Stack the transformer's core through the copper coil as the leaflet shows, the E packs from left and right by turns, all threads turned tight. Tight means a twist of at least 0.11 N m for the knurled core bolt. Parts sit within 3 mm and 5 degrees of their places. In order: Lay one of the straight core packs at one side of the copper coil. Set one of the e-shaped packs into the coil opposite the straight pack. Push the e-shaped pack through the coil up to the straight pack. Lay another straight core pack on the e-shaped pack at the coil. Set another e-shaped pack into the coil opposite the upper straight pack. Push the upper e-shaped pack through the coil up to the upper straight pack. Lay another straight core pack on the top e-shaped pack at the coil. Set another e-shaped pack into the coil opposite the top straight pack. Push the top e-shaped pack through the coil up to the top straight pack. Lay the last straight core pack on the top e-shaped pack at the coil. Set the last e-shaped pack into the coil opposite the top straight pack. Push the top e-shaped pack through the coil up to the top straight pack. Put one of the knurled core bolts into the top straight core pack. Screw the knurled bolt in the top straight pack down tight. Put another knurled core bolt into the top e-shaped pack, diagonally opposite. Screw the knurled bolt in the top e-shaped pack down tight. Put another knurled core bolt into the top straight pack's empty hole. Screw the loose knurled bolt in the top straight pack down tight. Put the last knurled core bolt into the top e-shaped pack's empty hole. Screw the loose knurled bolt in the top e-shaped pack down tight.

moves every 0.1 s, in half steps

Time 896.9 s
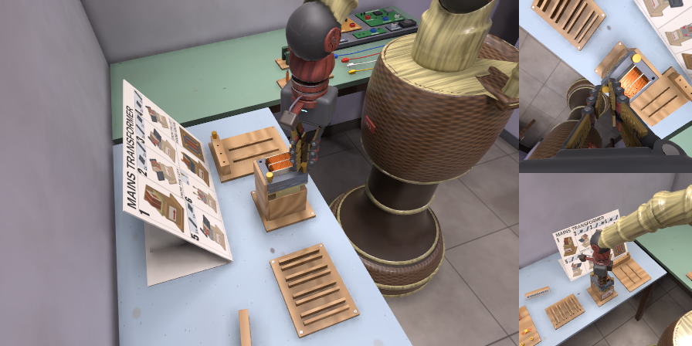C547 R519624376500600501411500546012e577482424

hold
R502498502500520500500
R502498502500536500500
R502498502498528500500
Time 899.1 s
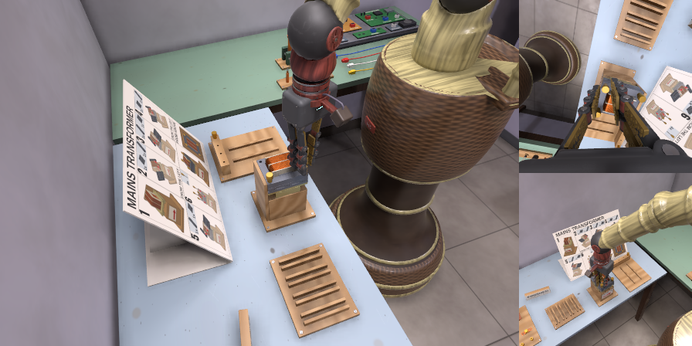C547 R519624376499600501425500434021e578482424

R502498500500436498500
R502498502500460498500
R502498502500480500500
hold
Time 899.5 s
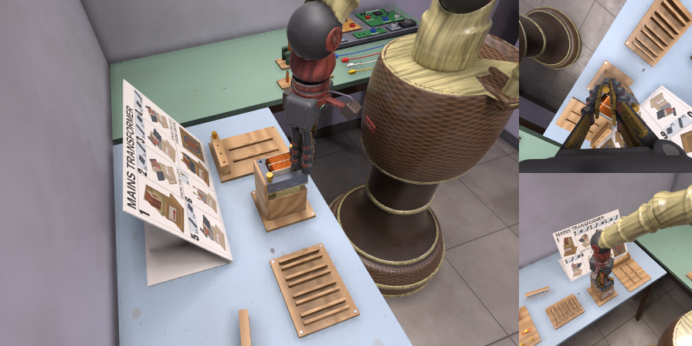C547 R519624376500600501445501417013e578482424

hold
hold
hold
R500498500498546500500
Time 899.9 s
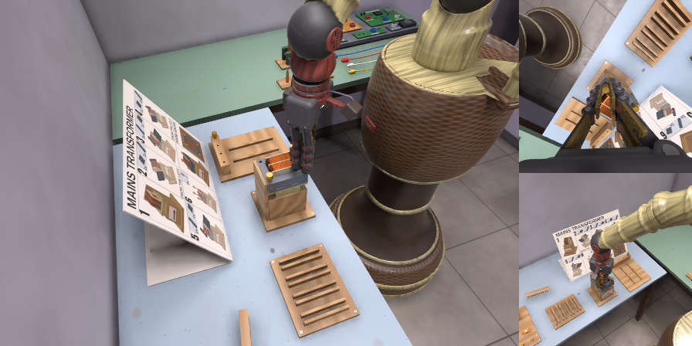C547 R519624376500600501443501418012e578482424

R500498500498592500500
R502498500498616502500
R502498500500616502500
R502498500500608502500
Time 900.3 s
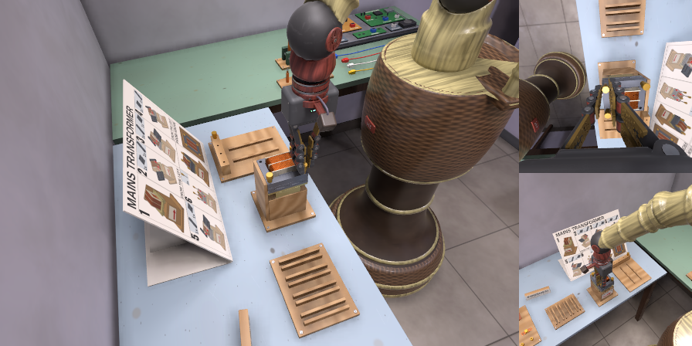C547 R519624376500600502402500481013e578482424

R502498500498592500500
R502498500498566500500
R502498502498540500500
R502498502500522502500
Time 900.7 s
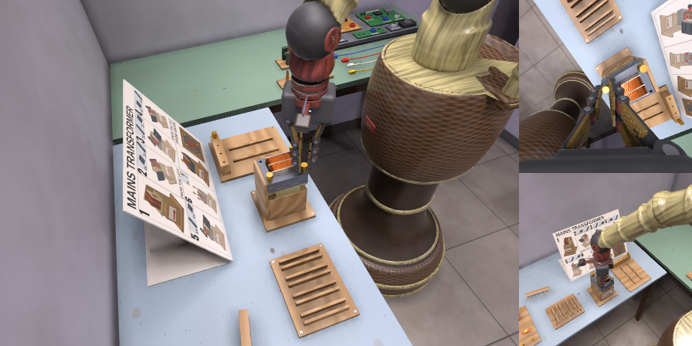C547 R519624376500600501402500520012e577482424

R502498502500512502500
R502498500500508500500
R502498500498506500500
R502498500498506500500
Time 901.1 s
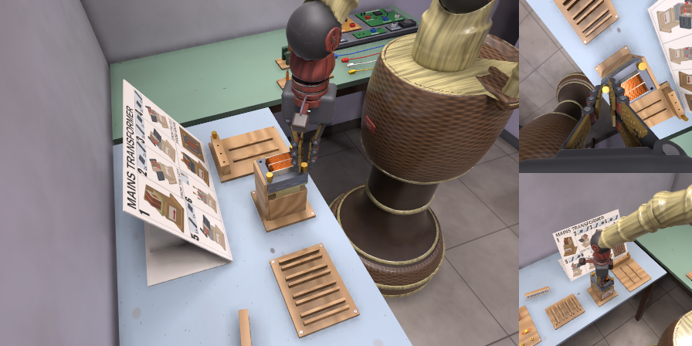C547 R519624376500600501403500525012e577482424

R502498500500506500500
hold
hold
R502498502498502500512
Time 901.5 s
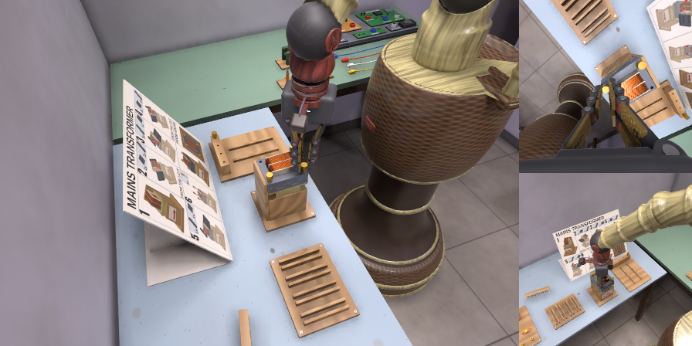C547 R519624376500600502404500526012e577482424

hold
hold
hold
hold
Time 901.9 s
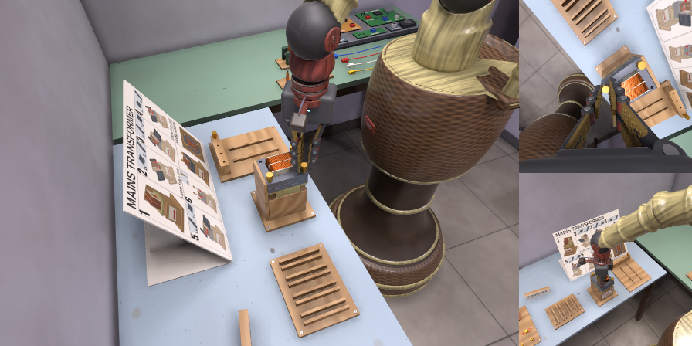C547 R519624376500600501404500527016e577482424

hold
hold
hold
R500496500
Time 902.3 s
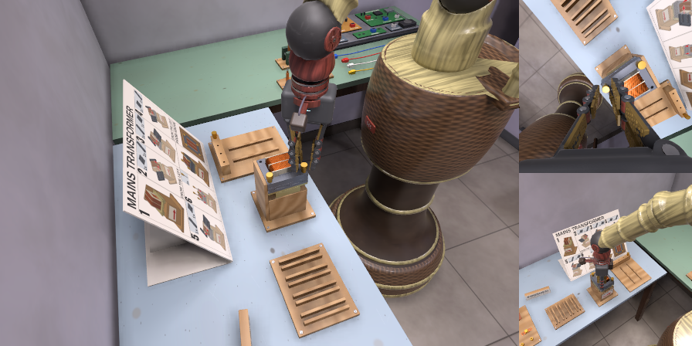C547 R519624376500600501404500527023e577482424

R500486500
R497476504
R484474519500498502500
R463480536497494504500
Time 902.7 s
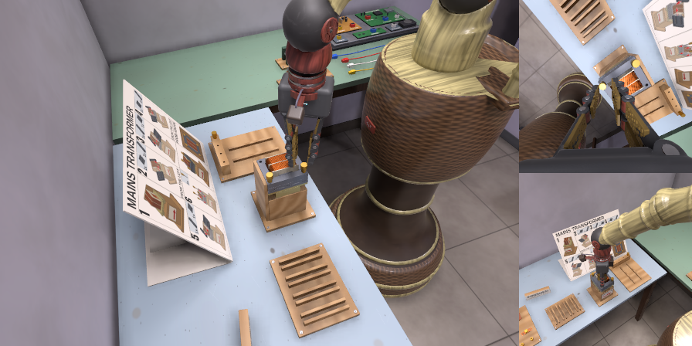C547 R517621377500600501403499526024e578481426

R437484553497492504500
R417484566497490504500
R407484574499488506500
R408486579499486506500
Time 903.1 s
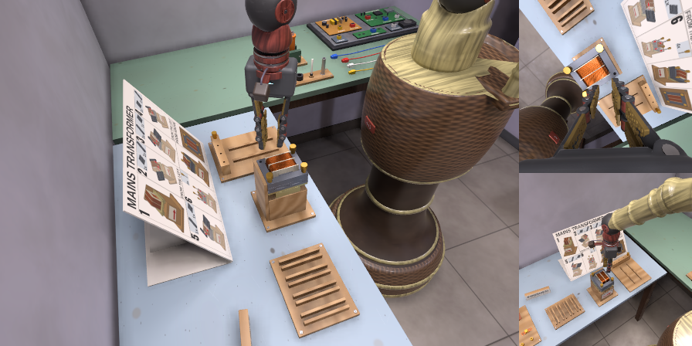C547 R499618391497600499402497518024e573481431

R412490579499484506500
R416500578501482504500
R420516579504478503500
R426532580504476501500
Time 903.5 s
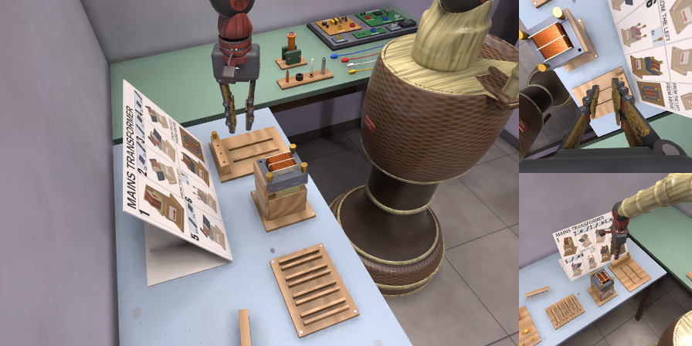C547 R482620406496600499400496505024e564484437

R434548583504474499500
R437556586504472499500
R442562585503470496500
R444562583503470496500
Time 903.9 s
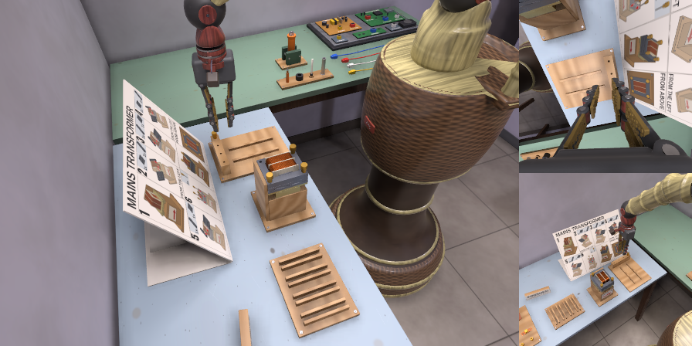C547 R469632423499600499401499485024e550493442

R450556574502472498500
R456546563502476500500
R469532545500482502500
R482520529500488502500
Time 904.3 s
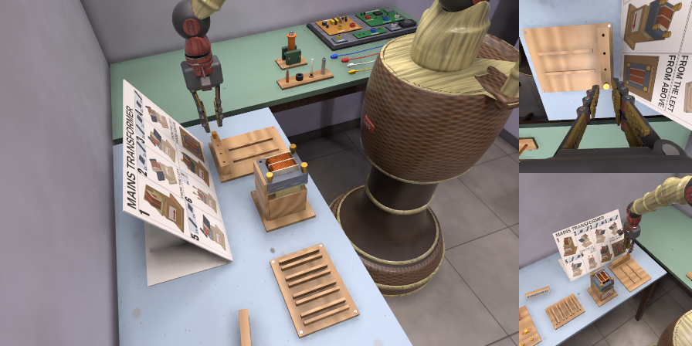C547 R460641435500600499405500470024e540502447

R494506513
R499500504
hold
hold
